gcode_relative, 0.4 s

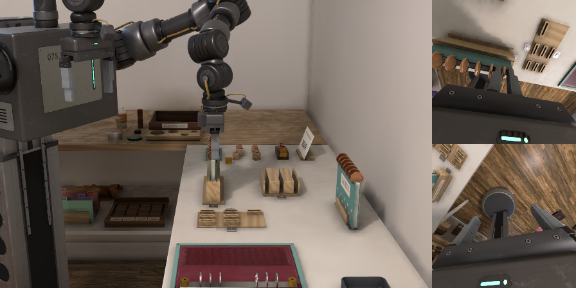R 353 -160 342, 0 0 -100, 0 -100 0, 110. L 490 151 136, 0 0 -100, 53 -85 0, 13. Camera 1223 -1036 570, -50 82 -28, 85 52 0

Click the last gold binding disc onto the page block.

T1 G91 G1 X0.0 Y0.1 Z0.0
T2 G91 G1 X-0.1 Y0.0 Z4.5
